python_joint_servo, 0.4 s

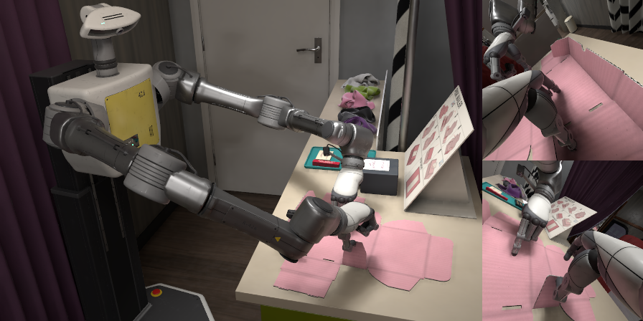R joints 82 40 -112 58 23 32 72, 815 -74 915, 18 37 -91, 40 82 41, 24, tips 15 24 122, 17 83 123, 7 47 80, -11 43 71. L joints 64 29 -48 67 92 -73 -51, 734 67 864, 1 0 -100, -1 100 0, 71, tips 9 8 134, 16 -112 134, 7 -47 80, -11 -44 71. Torso joints 690. Base. Camera 995 -1056 1581, -41 81 -41, 91 42 -7
right.servo_j([1.438, 0.690, -1.951, 1.004, 0.393, 0.563, 1.263])
right.gripper.move(0.024)
right.move_thumb(0.015, 0.024, 0.122)
right.move_index(0.017, 0.083, 0.123)
right.move_middle(0.007, 0.047, 0.080)
right.move_ring(-0.011, 0.043, 0.071)
left.servo_j([1.121, 0.514, -0.842, 1.174, 1.603, -1.266, -0.882])
left.gripper.move(0.071)
left.move_thumb(0.009, 0.008, 0.134)
left.move_index(0.016, -0.112, 0.134)
left.move_middle(0.007, -0.047, 0.080)
left.move_ring(-0.011, -0.044, 0.071)
torso.move(0.690)
base.move(0.000, 0.000, 0.000)

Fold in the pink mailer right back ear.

right.servo_j([1.259, 0.589, -1.753, 0.861, 0.468, 0.706, 1.039])
right.gripper.move(0.031)
right.move_thumb(0.014, 0.017, 0.123)
right.move_index(0.016, 0.083, 0.123)
right.move_middle(0.007, 0.047, 0.081)
right.move_ring(-0.012, 0.043, 0.071)
left.servo_j([1.106, 0.501, -0.842, 1.143, 1.610, -1.259, -0.913])
left.gripper.move(0.056)
left.move_thumb(0.012, -0.009, 0.136)
left.move_index(0.017, -0.096, 0.138)
left.move_middle(0.007, -0.047, 0.079)
torso.move(0.689)
